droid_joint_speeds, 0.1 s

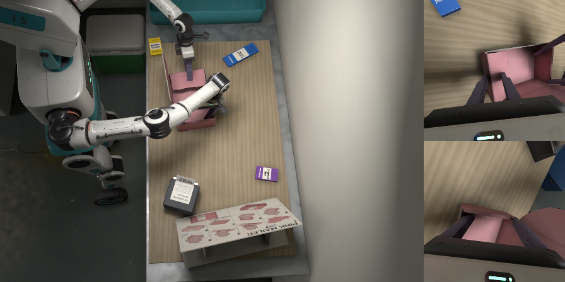R joints 95 8 -116 46 -61 99 115, 502 -147 75, -40 -12 -91, -90 -13 41, 111. L joints 101 28 -114 83 -62 58 45, 519 68 85, 0 -35 -94, 0 -94 35, 40. Torso joints 396. Base. Camera 380 -797 1616, 11 33 -94, 98 -20 4

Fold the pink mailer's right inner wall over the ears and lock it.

[0.01, 0.01, 0.00, 0.03, 0.00, 0.00, 0.02, 0.16, 0.20, -0.75, -0.34, -0.34, -0.24, 0.51, 0.67, 0.69, 0.000, 0.000, 0.000, 0.00]
